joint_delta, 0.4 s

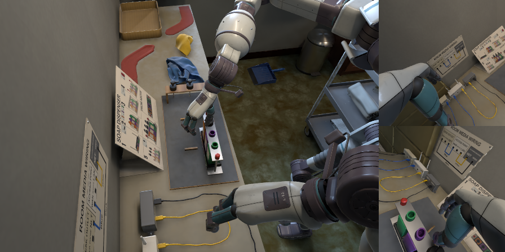R joints 111 47 -106 118 55 -48 49, 654 -61 185, -1 1 -100, 81 59 -1, 53, tips 24 21 153, 34 95 154, 9 94 154. L joints 71 74 -14 124 76 -98 37, 566 414 513, 0 0 -100, -100 0 0, 119, tips 21 13 152, 30 -130 154, 6 -130 154. Torso joints 489. Base. Camera 686 579 1054, 1 -59 -81, -100 -2 0

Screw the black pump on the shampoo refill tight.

R511517508520499481511513t497493500i500506500m500507500 L501500500501500499501500
